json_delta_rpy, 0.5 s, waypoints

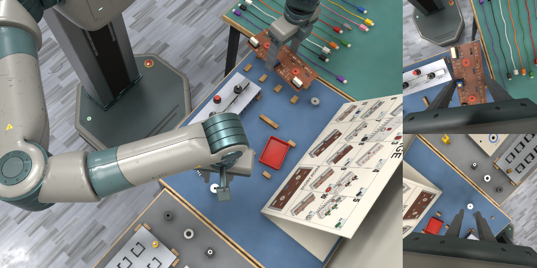R 649 -204 112, 0 0 -100, -85 -53 0, 36. L 565 186 110, 0 0 -100, 19 98 0, 83. Base. Camera 767 -409 920, -25 31 -92, 76 65 0

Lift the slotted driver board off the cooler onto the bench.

{"right": {"rotation": {"roll": 0.0, "pitch": 0.0, "yaw": 0.1}}, "left": {"position": {"x": 2.6, "y": 8.7, "z": -43.9}, "rotation": {"roll": 0.0, "pitch": 0.1, "yaw": 10.5}, "grip": 0.57}, "base": {"forward": -0.1, "left": 0.2, "turn_left": 0.0}}
